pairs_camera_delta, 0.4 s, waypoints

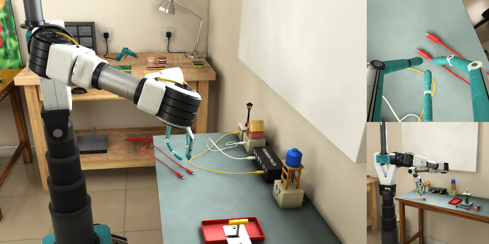R 8 128 1276, 17 97 19, -60 -5 80, 22, tips 0 -18 200, 15 9 199, -15 8 200. Camera 703, 1 -91 -41

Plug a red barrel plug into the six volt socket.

position x=+12 y=+48 z=+3 rotation rx=+0.1 ry=-0.6 rz=-0.2 grip=+1 thumb thumb_x=+0 thumb_y=+1 thumb_z=+0 index index_x=+0 index_y=+0 index_z=+0 middle middle_x=+0 middle_y=+0 middle_z=+0
